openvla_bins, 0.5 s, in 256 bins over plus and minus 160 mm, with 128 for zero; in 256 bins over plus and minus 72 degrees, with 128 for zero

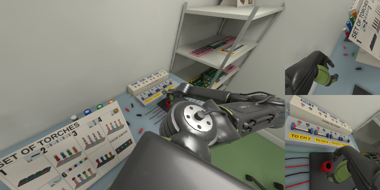R 201 43 769, 0 72 69, -7 -69 72, 44, tips 15 17 124, 24 76 125, 6 76 125, -9 40 66, -21 39 60. L -559 260 288, 0 72 70, -2 70 -72, 13, tips 15 -27 124, 15 -66 125, 7 -44 74, -10 -40 66, -21 -39 60. Base. Head -59 44. Camera 619, 0 -72 -70

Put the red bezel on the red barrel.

127 141 140 128 128 128 116 128 128 128 128 128 128 128 128 128 128 128 128 128 128 128 128 128 128 128 128 128 33 128 128 128 128 128 128 128 128 128 128 128 128 128 128 128 128 128 128 128 128
